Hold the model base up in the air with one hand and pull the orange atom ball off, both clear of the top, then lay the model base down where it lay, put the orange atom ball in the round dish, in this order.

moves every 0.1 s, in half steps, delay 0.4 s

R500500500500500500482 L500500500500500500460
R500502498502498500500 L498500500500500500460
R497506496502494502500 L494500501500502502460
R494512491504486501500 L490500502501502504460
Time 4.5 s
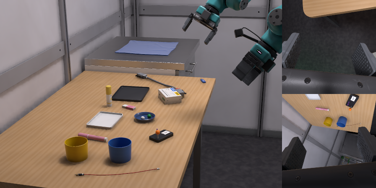C519 R548595685443578475579543456094 L571605576435575493540543581094

R492520487509478503500 L488500500501502504460
R489526482511472504500 L486500500501502504500
R489528480513468504500 L480498503501502506500
R488530478515468504500 L475500506501504508500
R488530478513466504500 L471500507502506510500
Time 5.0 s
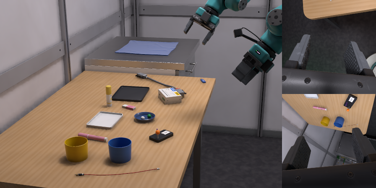C519 R547597684444578472582545464076 L569605576433574494540543581058

R488532478513466504500 L466500505502508512500
R489530480515466504500 L463500508504508512500
R489530480515466504500 L463502510504510512500
R489530480513466504500 L463502512504510512500
R488530478513466504500 L464502514506510511500
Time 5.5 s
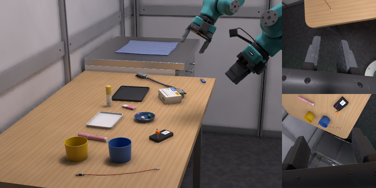C519 R544606678451580466586551496076 L562605577428569497541545579031

R490532477515466504500 L466504516506512509500
R489530480515466504500 L468504515505514507500
R489530480513466504500 L468504515505514507500
R489530480513466504500 L472506515505512507500
R489532480513466504500 L472508515505512507500
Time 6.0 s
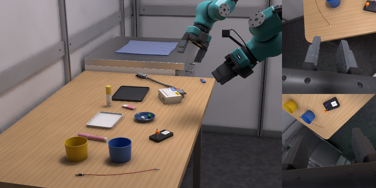C519 R541614672459583462579553530076 L552606580421561507543546577031

R489532480513466504500 L475510518507514505500
R489530480513466504500 L479510518507514503500
R489530480515466506500 L479510518506514501500
R489532480515466504500 L479510520506516501500
R489530482513468504500 L483510519506516501500
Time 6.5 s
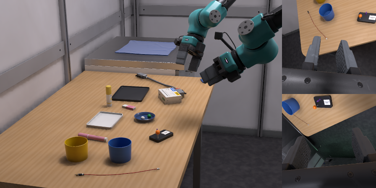C519 R538623666469586460562550561076 L544608584419556520550546574031

R489532480513466504500 L482514517506514499500
R489530480513466504500 L486514516504514497500
R489530480515466504500 L487516518504514497500
R489528482513468506500 L491516518506514497500
R489532480513466504500 L490520516506516497500
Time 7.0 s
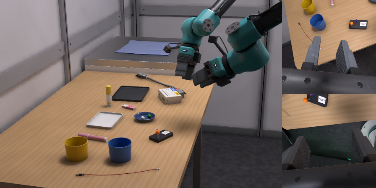C519 R535632660478590463536543583076 L538611589423552535560542569031

R487532480515466504500 L492518515503514495500
R487532480513468504500 L494520513503514493500
R489530482513466504500 L494518513503514493500
R489530482513466504500 L494520513503514493500
R487530482515466506500 L498520512503514493500
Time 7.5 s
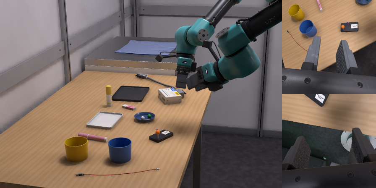C519 R532640654485594469504532595076 L535616594430553548570537561031

R487530482515466506500 L500520510501512492500
R487530480513466504500 L499520508501512492500
R487532482513468504500 L499520508501512492500
R489530482513466504500 L501518504501510494500
R487528482513466504500 L501514506501508494500
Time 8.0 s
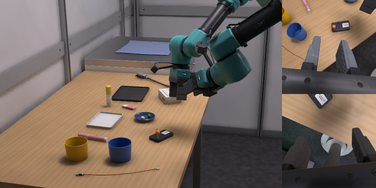C519 R528649649490597478471519594076 L534621597441556558580531552031

R489530482513470504500 L501510504
R489526483511474504500 L500506502500504498500
R492518487509478505500 L500506500499504496500
R495512493507484503500 L500506502
R497508496 L500504502500502498500
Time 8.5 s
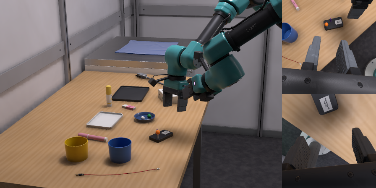C519 R525657644492599487442506581076 L534626599450559564586524544031

R498504498500498500500
hold
hold
R493506495498500502494
R486514490495500507500
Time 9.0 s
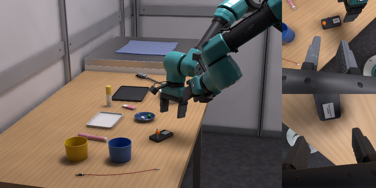C519 R523661642492599491430500572076 L534627600453560565588522542031

R475528482492500511500
R465538473486500514500
R467546473484500515500
R474546480484500517500
R484544488486500514500
R493536495488500512500
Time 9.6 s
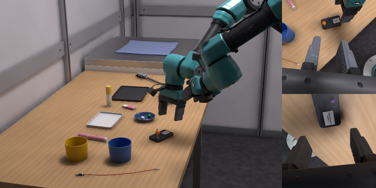C519 R520665639487598488430500571070 L534627600453560565588523542031

R500526498
R500518500
R500510500
hold
hold
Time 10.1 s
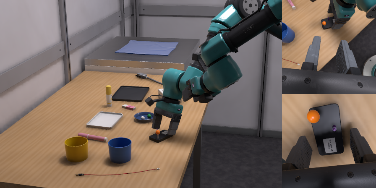C519 R514676634474593475430500571070 L534627599453560565588523542031

R500500500500500500460
R500500500500500500460
R500500500500500500460
R500500500500500500460
R500500500500500500460
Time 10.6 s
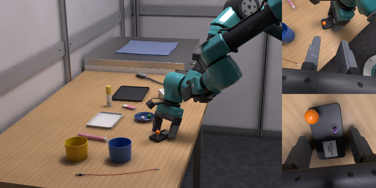C519 R514679634474593474430500571070 L534627599453560565588523542031

R500500500500500500490
R500500502500500500490
R500490502500500500490 L497502505
R500478500498500500500 L494504511
R503462495492500501500 L487506520
R511448492484502501500 L480508527
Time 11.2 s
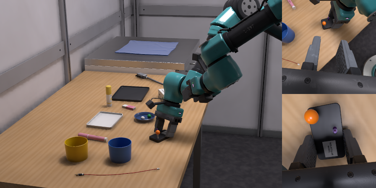C519 R514679634474593474430500571049 L534627599453560565588523542031

R517444489474500500500 L472514539
R520446487470500501500 L467518546
R520446485468500501500 L464518552
R520446483466500501500 L467518550
R518452485468500501500 L472514541
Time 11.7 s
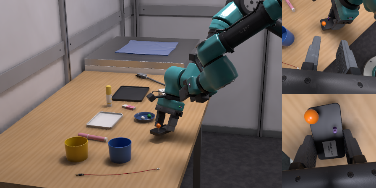C519 R516669633473590466431506572049 L530629605454560565588522542031

R516458487474500500500 L477510532
R509470492482500499500 L483508523
R505482495488500500500 L490506514
hold
hold
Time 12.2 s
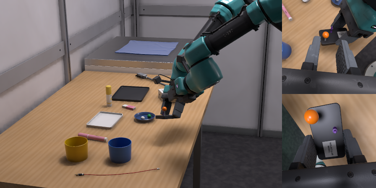C519 R521657630471577443431524568049 L522633616454560565588522542031

R500500500
hold
L500500502
L495504507
L490510514
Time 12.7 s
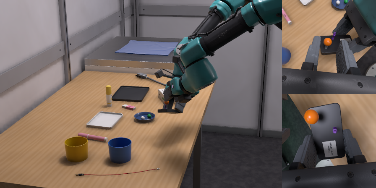C519 R522652628471571436431531566049 L520635620453560565588523542031

L485516519
L483518523
L487516518
L490512514
hold
L498500502
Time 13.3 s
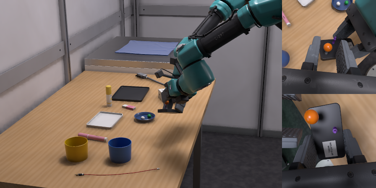C519 R522652628471571436431531566049 L517637623454560565588522542031

L500500500500500500469
hold
hold
hold
hold
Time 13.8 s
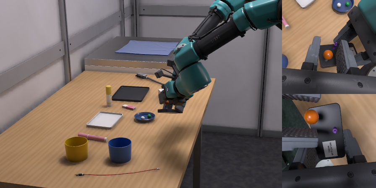C519 R522652628471571436431531566049 L515639625453560565588522542031

hold
L500498500
L500494502
L501492504500502500500
L501490506502506498500
L501490506501512494500
R502506498502498498500 L501488508501518492500
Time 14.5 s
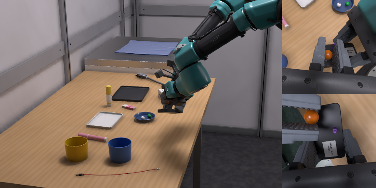C519 R522652628471571436431531566049 L515639625454560565588522542016

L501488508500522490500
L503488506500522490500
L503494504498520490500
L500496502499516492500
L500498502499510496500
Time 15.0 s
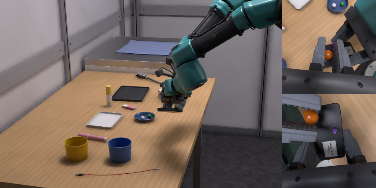C519 R522651629470570435431531565049 L515638626462562568592519535016

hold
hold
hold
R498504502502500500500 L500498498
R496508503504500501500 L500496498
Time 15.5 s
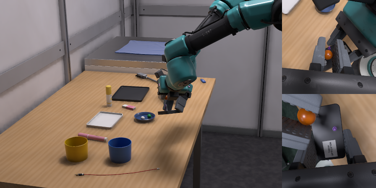C519 R522652628472571436431531565049 L516635627478565573598511519016

R493516505511500502500 L501492496
R491526508514500502500 L503488493
R487534510519502503500 L502484489
R484540513523502504500 L502484489
R480544513525500504500 L493490497500496498500
R480544513525500504500 L485502506500494498500
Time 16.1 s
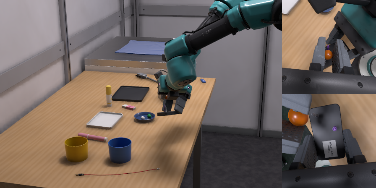C519 R521654629471574439430528566049 L516635627478565573598511519016

R484540513523502504500 L478512514500494498500
R485536510519502505500 L476516516500492498500
R489538506515500504500 L475520520500492498500
R492538503511500502500 L473522521500492498500
R496534503 L471524523499492496500
